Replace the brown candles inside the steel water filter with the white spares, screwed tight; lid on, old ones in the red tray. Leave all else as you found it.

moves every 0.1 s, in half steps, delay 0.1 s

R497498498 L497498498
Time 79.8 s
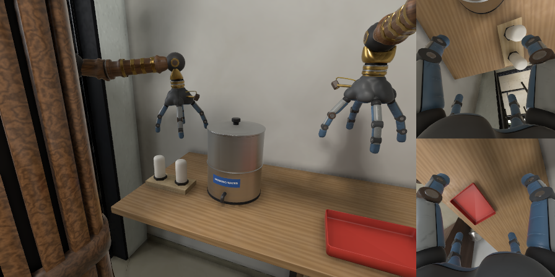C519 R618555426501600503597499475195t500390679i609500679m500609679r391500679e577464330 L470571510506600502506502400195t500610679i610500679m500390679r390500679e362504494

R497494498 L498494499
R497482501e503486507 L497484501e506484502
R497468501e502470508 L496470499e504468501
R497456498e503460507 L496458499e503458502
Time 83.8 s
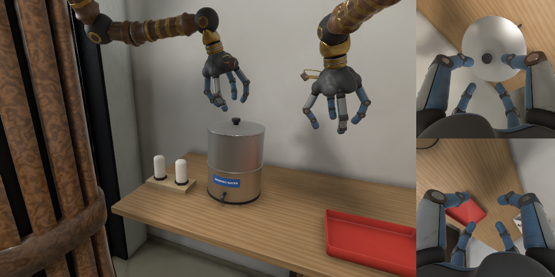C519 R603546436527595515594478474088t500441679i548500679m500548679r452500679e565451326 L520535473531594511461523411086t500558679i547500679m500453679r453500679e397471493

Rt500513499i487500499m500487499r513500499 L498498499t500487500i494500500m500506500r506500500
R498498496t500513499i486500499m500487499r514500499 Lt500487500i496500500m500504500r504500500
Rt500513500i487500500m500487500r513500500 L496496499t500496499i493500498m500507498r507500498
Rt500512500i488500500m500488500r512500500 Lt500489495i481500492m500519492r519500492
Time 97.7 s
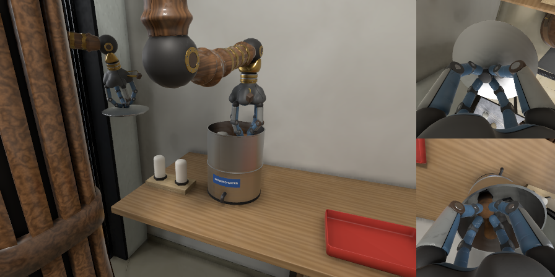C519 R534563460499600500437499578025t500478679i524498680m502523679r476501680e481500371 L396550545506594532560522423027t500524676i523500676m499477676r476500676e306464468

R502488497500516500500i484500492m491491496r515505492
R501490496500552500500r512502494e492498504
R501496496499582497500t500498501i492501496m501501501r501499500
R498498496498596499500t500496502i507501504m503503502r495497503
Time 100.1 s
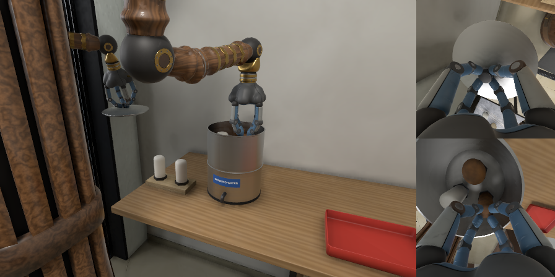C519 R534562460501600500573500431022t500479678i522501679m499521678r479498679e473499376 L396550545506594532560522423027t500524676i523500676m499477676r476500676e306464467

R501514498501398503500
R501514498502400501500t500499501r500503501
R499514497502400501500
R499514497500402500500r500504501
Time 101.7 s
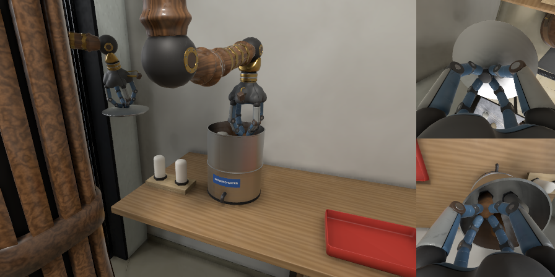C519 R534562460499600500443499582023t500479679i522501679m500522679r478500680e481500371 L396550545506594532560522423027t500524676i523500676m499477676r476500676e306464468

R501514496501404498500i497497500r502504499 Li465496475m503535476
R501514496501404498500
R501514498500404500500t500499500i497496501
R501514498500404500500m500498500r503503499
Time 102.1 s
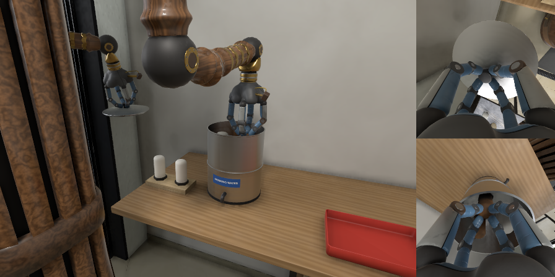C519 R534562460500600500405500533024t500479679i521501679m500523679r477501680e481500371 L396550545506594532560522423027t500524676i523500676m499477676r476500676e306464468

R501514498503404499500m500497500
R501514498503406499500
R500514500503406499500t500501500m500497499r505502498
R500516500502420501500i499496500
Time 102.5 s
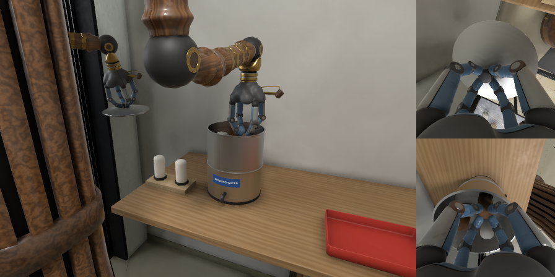C519 R534562460500600500411500454024t500478679i520501679m499522679r476501680e482500371 L396550545506594532560523423027t500524676i523500676m499477676r476500676e306464468

R500516500502456501500
Ri500495500r506501497
R499516497503496499500m501497499
Rr507501497
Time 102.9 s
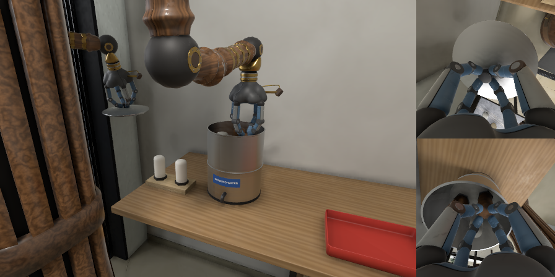C519 R534562460500600500427499432023t500478679i521500679m500522679r477501680e482500371 L396550545506594532560522423027t500524676i523500676m499477676r476500676e306464468

Rm501497499
R501510498t500501499i500496500r508501497
R503496499
R503488499502512501500r508501496
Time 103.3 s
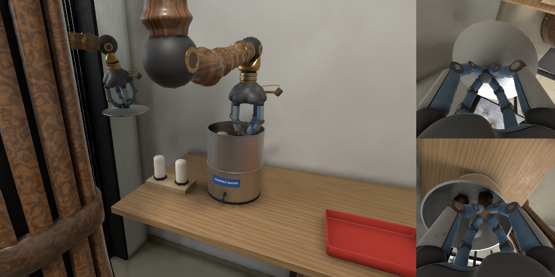C519 R534562460500600500427500432023t500478679i521500679m500521679r477501680e481500371 L396550545506594532560522423027t500524676i523500676m499477676r476500676e306464468

R502490497500550500500i500499500
R499494497500580500500i500503500m500501500r500499500 Lr538499472
R498496496500590500500r496499502
R498498496500592500500i500503500m499502501r495499503
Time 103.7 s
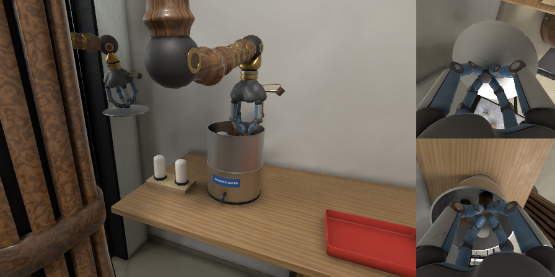C519 R535560461500600500408500461020t500479678i521497679m501519678r484501676e481500371 L397550545506595532560522423027t500524676i523500676m499477676r476500676e306464467

R499500497500592500500r496499502
R501500498500592500500
R504500498500592500500
R502500497500592500500
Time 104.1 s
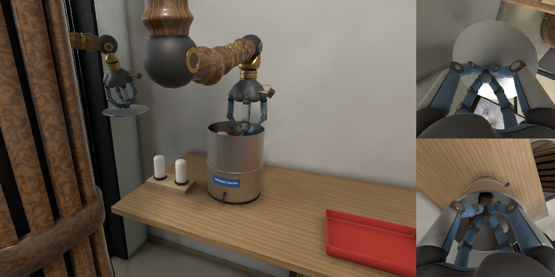C519 R534560460500600500408500539022t500479678i521500679m500521679r479500679e481500371 L396550545506594532560522423027t500524676i523500676m499477676r476500676e306464467

R501500496502594501500
R499500497502594501500
R499500497499592502500
R502500497499592502500
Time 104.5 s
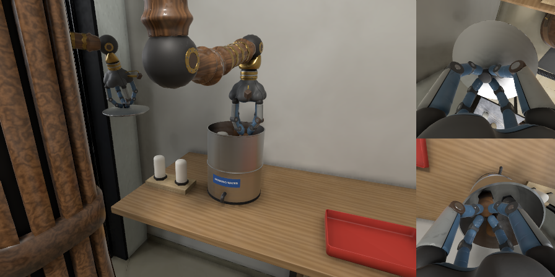C519 R534560460500600500458500591022t500479678i521500679m500521679r479500679e481500371 L396550545506595532560522423027t500524676i523500676m499477676r476500676e306464467

R502500497500592500500
R502500497500592500500
R499498497500592500500
R499498497500592500500
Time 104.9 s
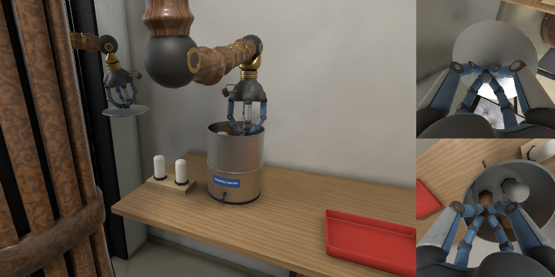C519 R534560460500600500528500596022t500479678i521500679m500521679r479500679e482500371 L397550545506595532560522423027t500524676i523500676m499477676r476500676e306464467

R501500496500592500500
R502500497502592501500
R502500497502592501500
R501500496500592500500
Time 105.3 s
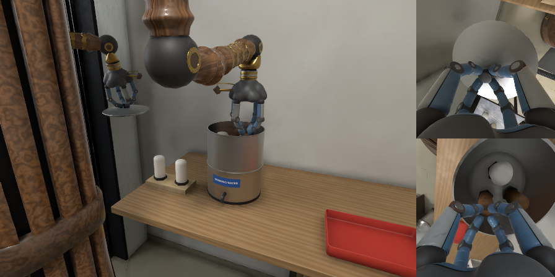C519 R534560460500600500579500561022t500479678i521500679m500521679r479500679e481500371 L396550545506595532560522423027t500524676i523500676m499477676r476500676e306464467

R499500497500592500500
R499498497500592500500
R502498497500592500500
R502500497502592501500
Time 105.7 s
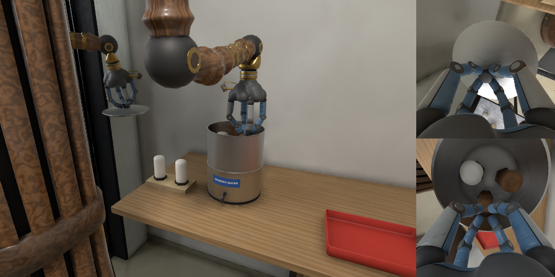C519 R534560460500600500600500494022t500479678i521500679m500521679r479500679e482500371 L397550545506595532560522423027t500524676i523500676m499477676r476500676e306464467

R499500497502592501500
R499498497500592500500
R502500497500590500500
R502508497500564500500
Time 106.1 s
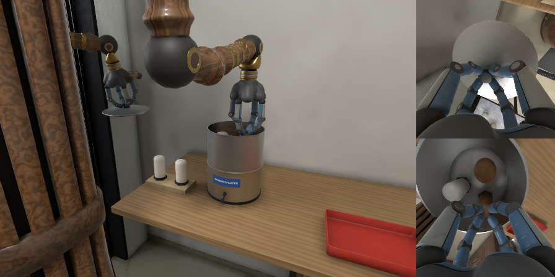C519 R534560460500600500571500430022t500479678i521500679m500521679r479500679e482500371 L396550545506595532560522423027t500524676i523500676m499477676r476500676e306464467

R501520496e495500504
R501518496500476500500
R502514497502432501500
R501512498502410501500
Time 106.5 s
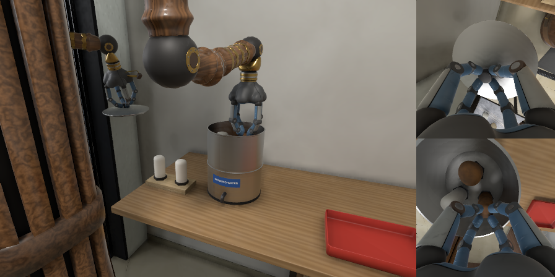C519 R534561460500600500555500417022t500479678i521500679m499521679r479498678e481500371 L396550545506594532560522423027t500524676i523500676m499477676r476500676e306464467

R501512498501406498500t500499501m501501500r499502501
R501512498501404498500r499503501
R501512498502404501500i500499500
R501512498502404501500r499504501
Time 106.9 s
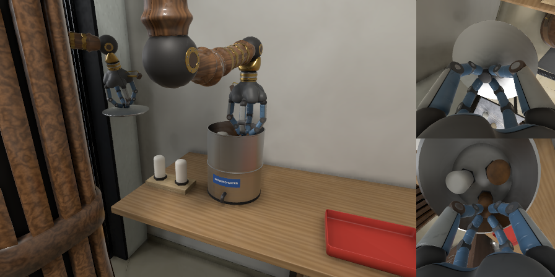C519 R534561460500600500598500480023t500479679i521500679m500521679r479498678e482500371 L396550545506594532560522423027t500524676i523500676m499477676r476500676e306464468

R501512498500406500500
R501512498501406498500r499505502
R501512496503404499500
R501512496502404501500
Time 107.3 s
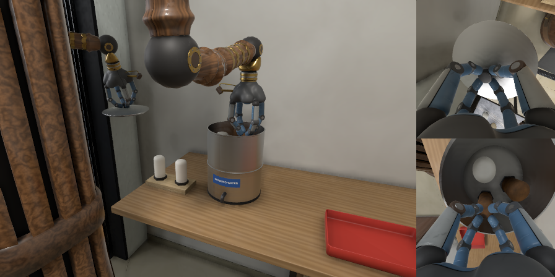C519 R534561460500600500591500542023t500479679i522500679m500522679r479498678e482500371 L396550545506594532560522423027t500524676i523500676m499477676r476500676e306464467

R501512498500406500500i499500500r499505501
R501512498500406500500
R501512496500404500500
R501512496500404500500
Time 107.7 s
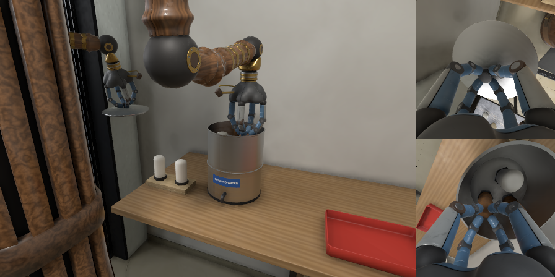C519 R534561460499600500541500591023t500479679i522500679m500522679r478500679e482500371 L396550545506594532560522423027t500524676i523500676m499477676r476500676e306464467

R502512497501406498500
R502512497501406498500m500499500r501502500
R502512497501404498500
R502512497501404498500r502501499
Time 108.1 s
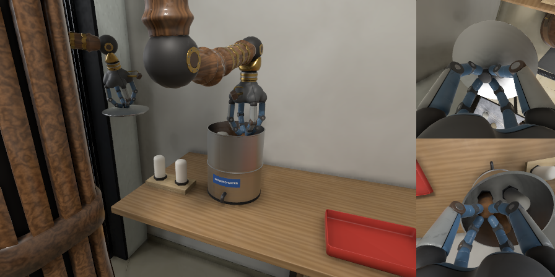C519 R534561460499600500462499592023t500479679i522500678m500522679r477502680e482500371 L396550545506594532560522423027t500524676i523500676m499477676r476500676e306464467

R502512497501406498500i498499501r502500499
R502512497501406498500
R502512497501404498500r503500498 Lt500477486m504535476
R504512498501404498500t500498500m501499499r503499498
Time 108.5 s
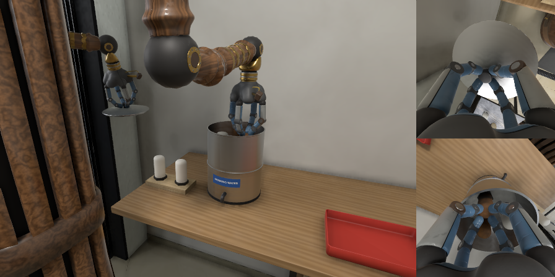C519 R534561460499600500415499552023t500479679i521501679m499522679r477502680e482500371 L396550545506594532560522423027t500524676i523500676m499477676r476500676e306464468

R503512499501406498500r504499498
R501512498503406499500i499497500m501498499
R501512498503404499500t500501500m501498499r504499498
R501512498503404499500r505499498
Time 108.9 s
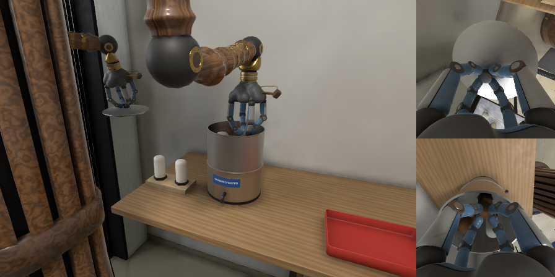C519 R534561460499600499403499474025t500477679i521502679m500522679r477501680e483500371 L396550545506594532560522423027t500524676i523500676m500477676r477500676e306464468

R501512498503414499500i499496501
R501512498503450499500m501498499r506499498
Ri499495501
R501512498502496501500t500501500r506498497
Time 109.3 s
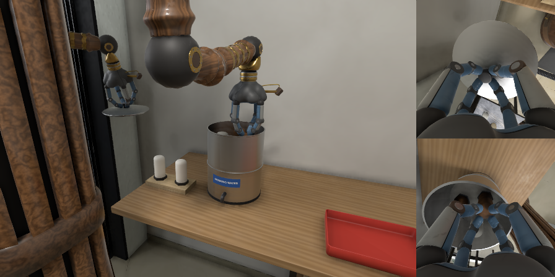C519 R534561460500600500427500432024t500478679i521502679m500522679r477501680e482500371 L396550545506594532560522423027t500524676i523500676m500477676r477500676e306464468

Rr507498497
Ri500494501
R501510498m501498500
R501498498r508498496
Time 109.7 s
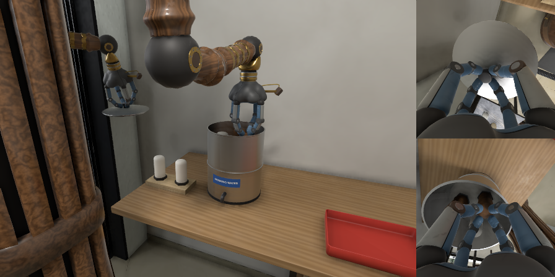C519 R534561460500600500427500431023t500478679i521501679m500521679r477501680e482500371 L396550545506594532560522423027t500524676i523500676m500477676r477500676e306464468

R502488497502508501500t500501499i500494500
R502488497502542501500m499500500
R501494496500576500500i500503499m499501500r499500501
R498498496500590500500r495501502
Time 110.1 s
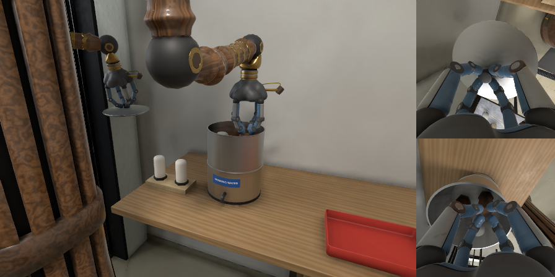C519 R535559461500600500418500443021t500479678i521495679m501520679r484499676e482500370 L397550545506595532560522423027t500524676i523500676m500477676r477500676e306464467

R499498497500592500500i500504500r495501503
R502500497500592500500
R502500497500592500500
R501500498500592500500
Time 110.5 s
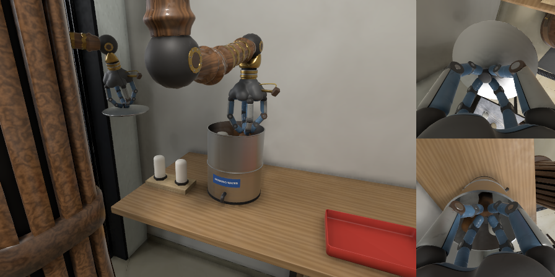C519 R534559460500600500401500510021t500479678i521500679m500521679r479500679e482500370 L396550545506594532560523423027t500524676i523500676m500477676r477500676e306464467

R501500498500592500500
R501500496500592500500
R501498496502592501500
R499498497502592501500
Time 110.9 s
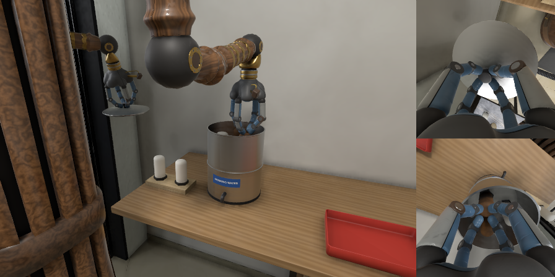C519 R534559460500600500432500573022t500479678i521500679m500521679r479500679e482500370 L397550545506595532560522423027t500524676i523500676m500477676r477500676e306464467

R499500497499592502500
R502500497499592502500
R502500497500592500500
R502500497500592500500
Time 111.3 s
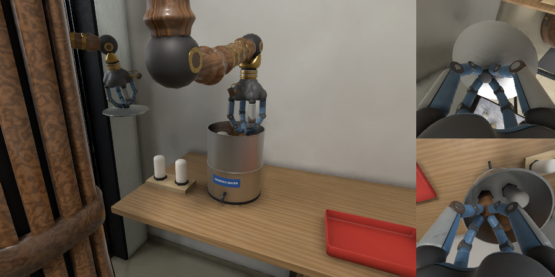C519 R534559460500600500506500600022t500479678i521500679m500521679r479500679e482500370 L396550545506595532560522423027t500524676i523500676m500477676r477500676e306464467

R499500497500592500500
R499498497502592501500
R501498496502594501500
R502500497500594500500
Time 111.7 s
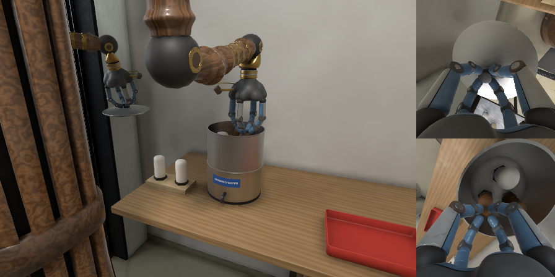C519 R534559460500600500571500571022t500479678i521500679m500521679r479500679e482500370 L396550545506595532560522423027t500524676i523500676m500477676r477500676e306464467

R502500497500592500500
R502500497500592500500
R499500497502592501500
R499498497502592501500
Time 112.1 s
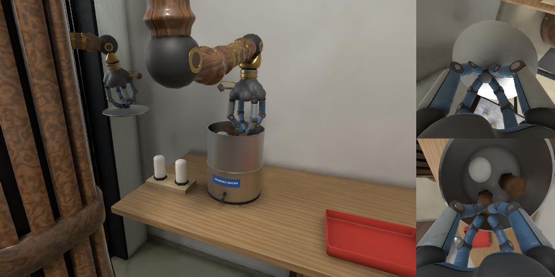C519 R534559460500600500599500515022t500479678i521500679m500521679r479500679e482500370 L396550545506595532560522423027t500524676i523500676m500477676r477500676e306464467

R501498496500592500500
R501500496500592500500
R499500497500592500500
R501500498500592500500
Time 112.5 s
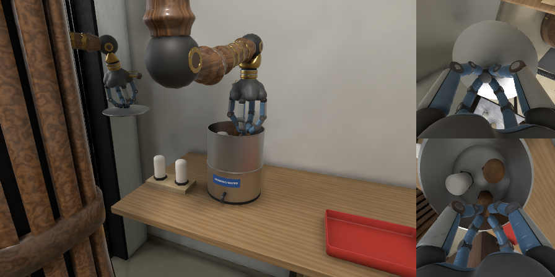C519 R534559460500600500579500439022t500479678i521500679m500521679r479500679e482500370 L396550545506595532560522423027t500524676i523500676m500477676r477500676e306464467

R502506497500570500500
R501518496502532501500
R499518497502486501500
R502512497500440500500
